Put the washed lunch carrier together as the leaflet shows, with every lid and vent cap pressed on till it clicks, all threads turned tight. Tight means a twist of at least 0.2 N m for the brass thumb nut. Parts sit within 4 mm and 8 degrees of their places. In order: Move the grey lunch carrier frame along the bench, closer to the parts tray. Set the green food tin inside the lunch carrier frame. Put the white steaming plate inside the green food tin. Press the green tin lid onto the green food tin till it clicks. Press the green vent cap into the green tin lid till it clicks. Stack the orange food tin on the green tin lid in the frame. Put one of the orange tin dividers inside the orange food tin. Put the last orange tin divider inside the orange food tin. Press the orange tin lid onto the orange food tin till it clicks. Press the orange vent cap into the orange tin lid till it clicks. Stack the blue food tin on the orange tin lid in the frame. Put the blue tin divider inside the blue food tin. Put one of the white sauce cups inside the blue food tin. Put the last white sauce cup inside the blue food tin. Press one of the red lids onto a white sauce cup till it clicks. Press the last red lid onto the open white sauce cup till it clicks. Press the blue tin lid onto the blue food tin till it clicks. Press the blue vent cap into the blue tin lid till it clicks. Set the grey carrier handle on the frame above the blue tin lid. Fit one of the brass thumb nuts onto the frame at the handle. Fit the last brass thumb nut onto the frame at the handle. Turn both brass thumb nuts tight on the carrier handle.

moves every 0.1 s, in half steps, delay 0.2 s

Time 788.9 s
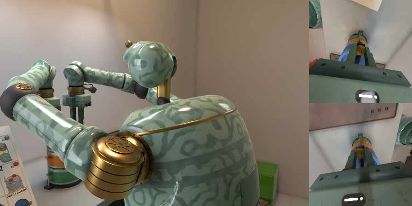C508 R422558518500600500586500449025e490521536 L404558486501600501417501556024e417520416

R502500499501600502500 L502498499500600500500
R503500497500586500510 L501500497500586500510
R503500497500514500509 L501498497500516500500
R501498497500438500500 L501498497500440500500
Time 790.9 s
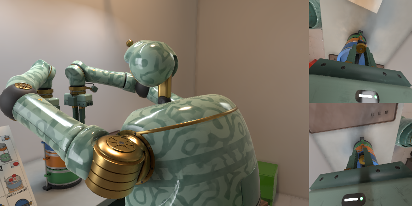C508 R424558520501600502586500450019e491519536 L403558485500600500416500554024e416520416

L499498498
R500498496
hold
hold
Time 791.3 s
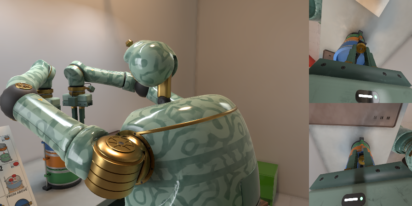C508 R423558520502600502596499473018e491519536 L403558485500600500405501531024e417520416

R501498497499532503500 L501498497502530499500
R501498497501562502500 L502498499502560499500
R500498496501570502500 L502498499500570500500
R498500494501572502500 L502498499500572500500
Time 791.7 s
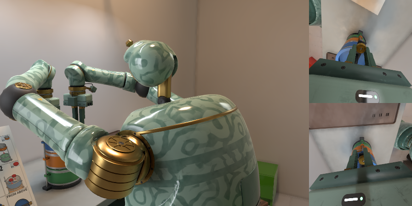C508 R423558520501600502591500459018e491519536 L403558485501600500411500546024e417520416

R497500493499572503500 L502498499500570500500
R496500491499566503500 L503498501500566500500
R496500489499542503500 L503498501500542500500
R495502487499516503500
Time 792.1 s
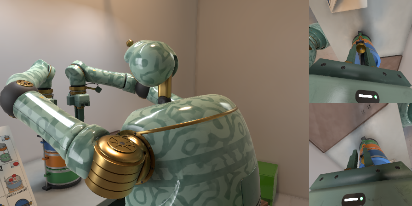C508 R424558521501600502558501418017e491520537 L402558485500600500446500584024e417518415

R495502487 L505500502
hold
hold
hold
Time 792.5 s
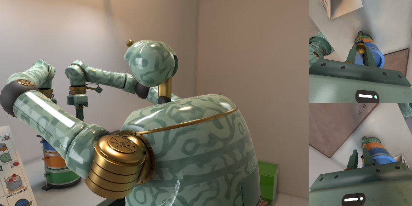C508 R424558521502600503548502412017e491521537 L402558485500600500457500590024e417518415

hold
hold
hold
hold
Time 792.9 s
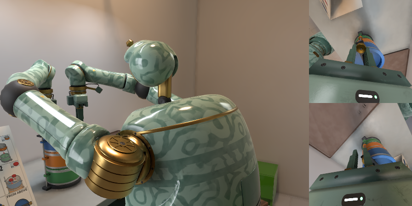C508 R424558521502600503548502412017e491521537 L402558485500600500457500590024e417518415

hold
hold
hold
hold
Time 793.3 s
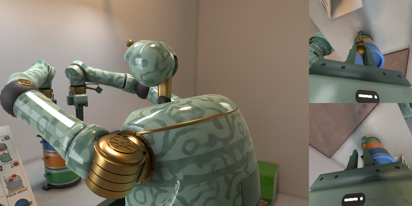C508 R424558521502600503548502412017e491521537 L402558485500600500457500590024e417518415

hold
hold
hold
hold
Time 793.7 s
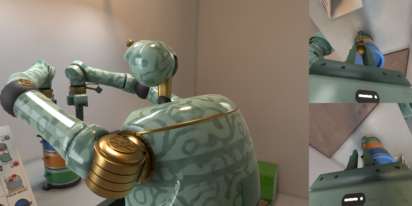C508 R424558521502600503548502412017e491521537 L402558485500600500457500590024e417518415

R500500496
R503496503
R504482505496502501500
R504466505498502501518 L503498501501500497500
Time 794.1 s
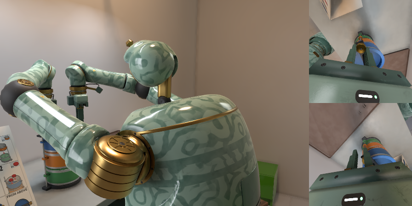C508 R424558521502600503548502412018e491521537 L402558485500600500457500590024e417518415

R502454499498498501500
R499452496498490501500
R496466495501470502500
R498482494501448502500 L502498499500500500512
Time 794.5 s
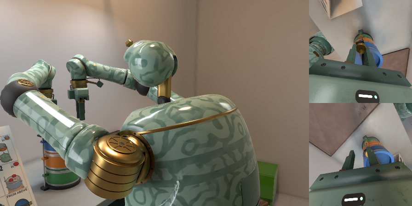C508 R425550522501600501550500413036e492517536 L403558485501600500457500590024e417518416

R497492493498438501500
R497494493498438501500 L502496499
R494494491500438500500
R494494490500436500500
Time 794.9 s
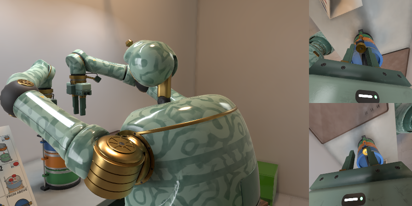C508 R424547520500600501579501439036e492513533 L403558485501600500457500590036e417518416

R494494490500436500500
R494492491498438501500
R496494491498438501500
R496494489500438500500
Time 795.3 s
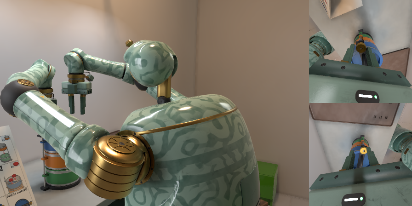C508 R422546518499600500599501483036e491511531 L403558485501600500457500590036e417518416

R496494489500444500500
R497494493500454500500
R499496496500468500500
R499498496500482500500
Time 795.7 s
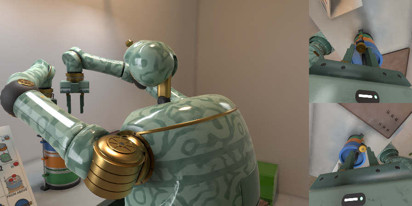C508 R421545516499600499596501527036e490510529 L403558485501600500457500590036e417518416

hold
hold
hold
hold
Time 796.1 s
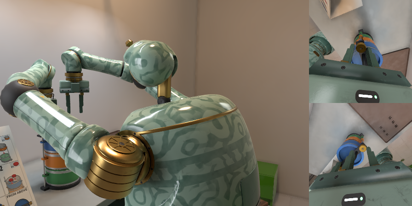C508 R421544516500600499592501539036e490509528 L403558485501600500457500590036e417518416

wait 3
R507510495500504500497 L496500495
R513522489500508500500 L489500494500494500497
R514528486500508500500 L491500495500460500500
R511526489500508500500 L499498498500424500500
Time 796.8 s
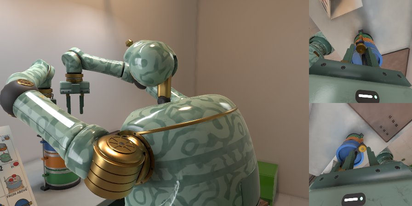C508 R421546515499600500593501536033e490510529 L402558485501600500456500590036e417518415

R508524493 L502498499500410500500
R505522496 L502498499501408502500
R501522497e495518509 L502500499501406502500
R500520500e497520508 L499498498500408500500e495518504
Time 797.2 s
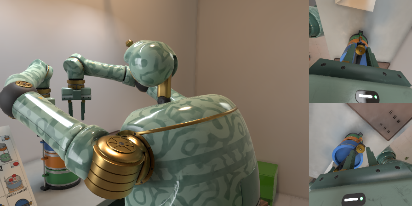C508 R423552513499600500595501532033e491513533 L401558484501600500415501553033e417519415

R502520499 L499498498500408500500
R502518499 L502500499500412500500
R502508499 L502498499500446500500
hold
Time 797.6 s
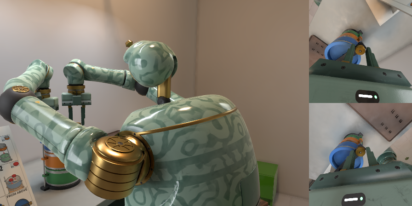C508 R423557513500600500595500532033e491517535 L401558484500600500401501485033e416522416

hold
hold
hold
hold
L504500500
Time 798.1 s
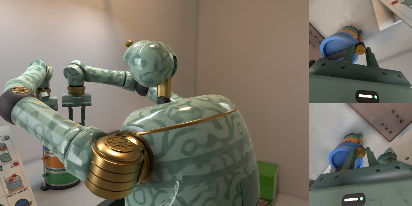C508 R423558513499600500595501532033e491517535 L401558484501600500405501470033e416522416

hold
L502498499
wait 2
R500498500500542500485 L500500500500542500485
R500500500500586500500 L500500500500584500500
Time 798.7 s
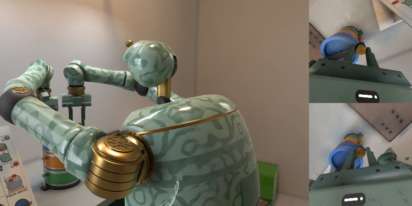C508 R423558513499600500595501532033e491517535 L401558484501600500404501470033e416522416

R501500497500600500500 L502498499500600500500
R501500497500600500500 L502498499500602500500
R501500497500600500500 L502498499500600500500
R501500497500602500500 L502498499500600500490
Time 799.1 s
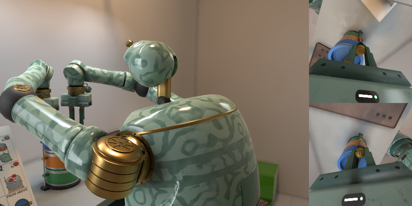C508 R423558514500600500598500482026e490519535 L401558484501600500402501520025e416521415

R501500497500600500490 L502498499500600500500
R503500497500600500500 L502498499499602498500
R503500497500600500500 L502498499499600498500
R501500497500588500510 L502498499500586500510
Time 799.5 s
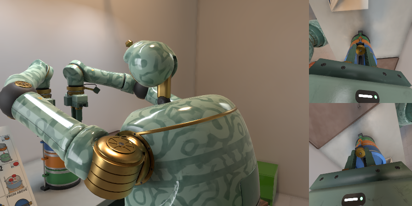C508 R423558514500600500558500419026e490521536 L401558484500600500444500583025e417519415

R501500497500516500508 L502498499500516500509
R502500499500440500500 L502498499500440500500
R502498499498404501500 L502498499500404500500
R502496499498398501500 L502498499500398500500
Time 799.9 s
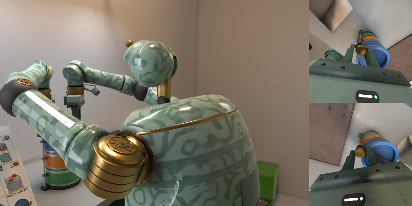C508 R423558513500600500513500401034e489523536 L401558485501600500490500599034e417517415

R502498499500400500500 L499498498498400501500
R500498500501400502500 L502500499498400501500
R500498500501400502500 L502500499501400502500
R502500499500400500500 L502500499501400502500e494516500
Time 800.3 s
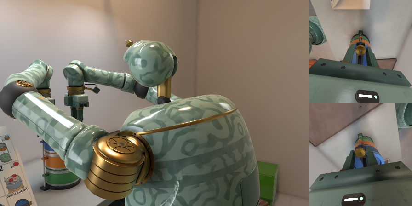C508 R423558513500600500576499436034e490520536 L401558484501600500425501566034e417519415

R501498497500398500500e500496500 L502498499500398500500
R502498499500414500484 L502500499500414500484
R502498499500484500500 L502498499500484500500
R502498499500562500500 L502498499500562500500
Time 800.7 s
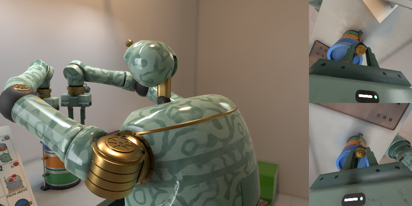C508 R423558513500600500600500507034e491518535 L401558484501600500400501496034e416521416

R499498498500596500500 L502498499500596500500
R500498500500602500500 L502498499499600498492
R502498499500600500500 L502498499499600498500
R502498499500600500500 L502498499499602498500
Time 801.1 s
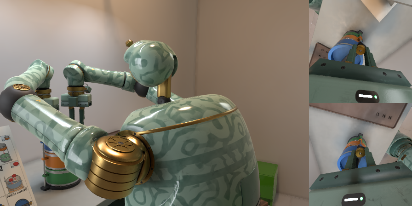C508 R423558513500600500598500482026e490519535 L401558484500600500402500521024e416520415

R502498499500602500500 L502498499499602498500
R502498499500600500500 L502498499500600500500
R502498499500600500500 L502498499500600500500
R502498499500586500510 L502498499500586500510
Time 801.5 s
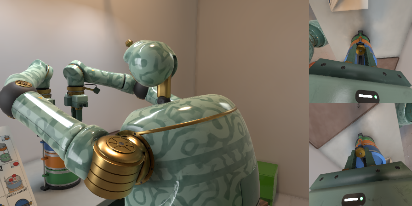C508 R423558513500600500558500419026e490521536 L401558485501600501444500583024e417518415

R501498497500516500508 L502498499500514500500
R502498499500440500500 L502498499498438501500
R502498499500404500500 L502498499500406500500
R502498499500400500500 L502498499500400500500
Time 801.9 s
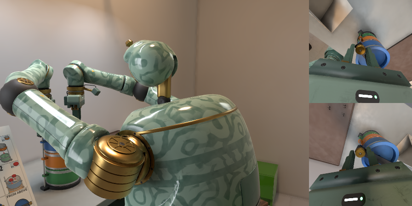C508 R423558513500600499512499401034e489523536 L401558485501600501489499599034e417517415

R502498499500400500500 L501498497500400500500e494514502
R502498499500400500500 L502500499500400500500
R500498500500400500500 L500500500500400500500
R500500500500398500500 L502498499500398500500
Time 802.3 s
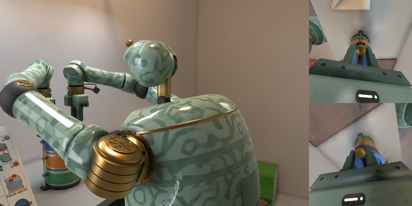C508 R423558513500600499576500436034e490520536 L401558484501600500425500566034e417519415

R502498499501398502500 L502498499500398500500
R502498499501414502484 L502500499500414500484
R502498499500486500500 L502500499500486500500
R501500497500560500500 L501498497500560500500
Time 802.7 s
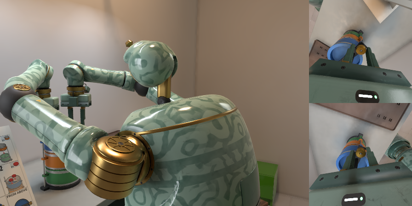C508 R423558513500600500600500508034e491517535 L401558485501600500400501495034e416521416

R501500497500594500500 L502498499500596500500
R501500497500602500500e494518502 L502498499500602500500
R501500497500602500490 L502498499500602500492
R501500497500602500500 L502498499500602500500
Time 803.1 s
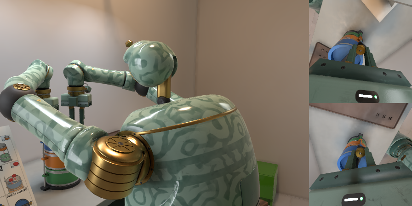C508 R423558514500600500599500483026e491518535 L401558484501600500402501520024e416520415

R501500497500602500500 L502498499500600500500
R501500497500600500500 L502498499500600500500
R501500497501602502500 L502498499500602500500
R501500497501586502510 L500498500500586500510
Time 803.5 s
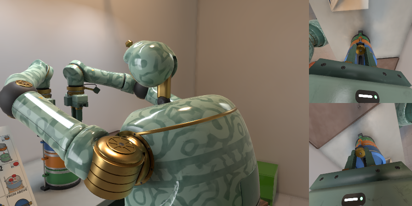C508 R423558514500600500559500419025e490521536 L401558484501600500443500582024e417518415

R501498497500516500508 L500498500500516500500
R501498497500440500500 L502498499500440500500
R502498499500406500500 L502498499500404500500
R502498499500398500500 L502498499500398500500
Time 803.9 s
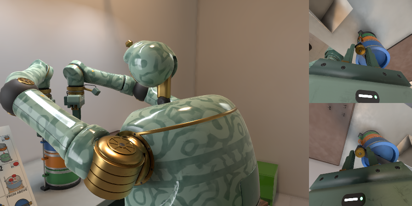C508 R423558513500600500513500401034e489523536 L401558485500600500490500599034e417517415

R502500499500400500500 L502498499500400500500e495516504
R500498500500400500500 L501500497500398500500
R500498500500400500500 L499500498500398500500
R502498499500400500500 L500498500500400500500
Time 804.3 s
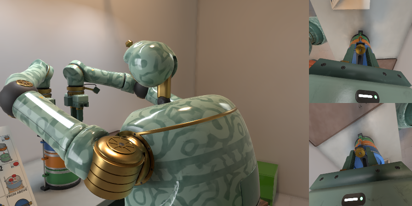C508 R423558513500600500576500436033e490520536 L401558485501600500425500567034e417519415

R502498499500400500500 L503498501500400500500
R502498499500414500485 L502500499500416500484
R500500500500484500500 L502500499500484500500
R502498499500560500500 L502498499500560500500
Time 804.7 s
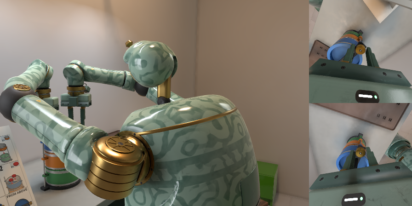C508 R423558513500600500600500507033e491517535 L401558485501600500400501495034e416521416

R502498499500594500500 L501498497500596500500
R502498499500602500500e496518506 L501498497500602500492e502494499
R502498499500602500490 L501498497500600500500
R502498499501600502500 L501498497500600500500
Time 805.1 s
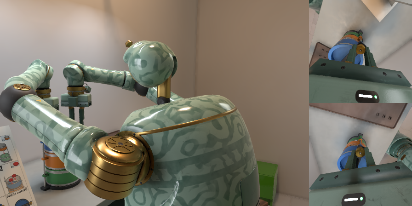C508 R423558513500600500598500483025e491518535 L401558485501600500402501521024e416520415

R502498499501602502500 L499498498500602500500
R502498499500600500500 L499498498500600500500
R502498499500600500500 L499498498500600500500
R502498499500594500500 L499498498500594500500
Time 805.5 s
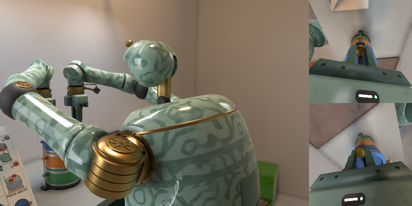C508 R423558513500600500558500419025e490521536 L401558485501600500444500583024e417519415

R502498499500558500500 L499498498500558500500
R502498499500518500500 L502498499500518500500
L502498499
R502498499500500500500
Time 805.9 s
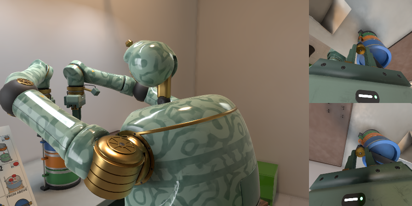C508 R423558513500600499499499400025e489524536 L401558484501600500503499600024e417517415

hold
hold
hold
hold
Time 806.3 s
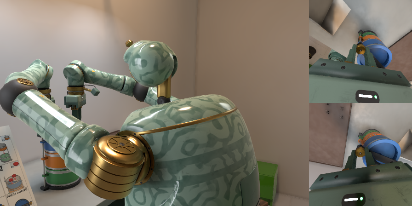C508 R423558513500600499498499400025e489524536 L401558484501600501504499600024e417517415

hold
hold
hold
hold
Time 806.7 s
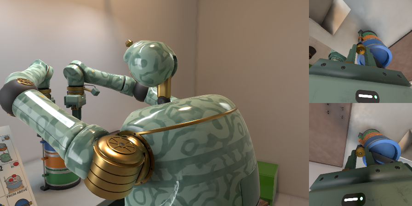C508 R423558513500600499498499400025e489524536 L401558484501600501504499600024e417517415

hold
hold
hold
R500498500500458500510 L502498499500458500510
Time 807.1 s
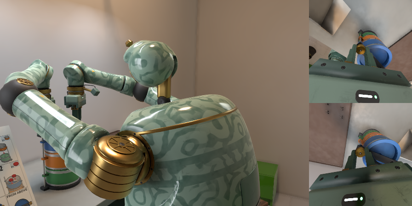C508 R423558513500600499498499400025e489524536 L401558484501600501504499600024e417517415

R500498500500416500509 L502498499500416500500
R502498499500400500500 L502498499500400500500
R502498499500400500500 L500498500500400500500
R502498499500400500500 L500500500498400501500
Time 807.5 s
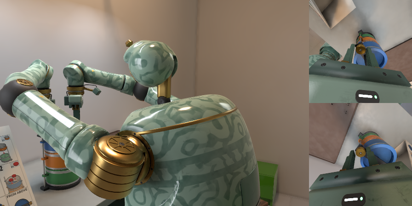C508 R423558513500600499529500404034e489522536 L401558485501600501473500596034e417518415

R502498499500400500500 L502500499498400501500
R502498499500398500500 L502500499500398500500
R502500499500400500500 L501498497501400502500
R499498498500400500500 L502498499501400502500
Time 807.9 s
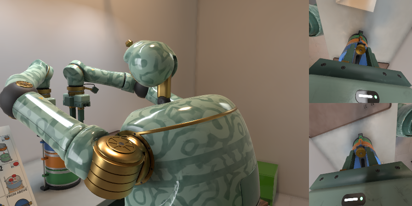C508 R423558513500600500588500452034e490519535 L401558485501600500414501550034e417519416

R502498499500414500484 L502498499500414500484
R502498499501484502500 L502498499500484500500
R500498500501560502500 L502500499499562498500
R499498498500594500500 L502500499499594498500
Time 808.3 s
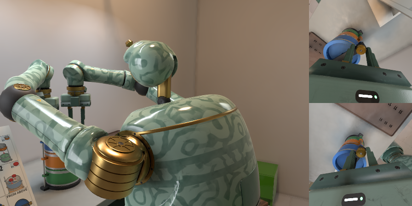C508 R423558513500600500598500522024e491517535 L401558484500600500402500480026e416521416

R501498497500602500492e495518504 L502500499500600500500e503494501
R501498497501600502500 L502500499502600499490
R499498498501600502500 L502500499502600499500
R499498498500602500500 L501500497500602500500
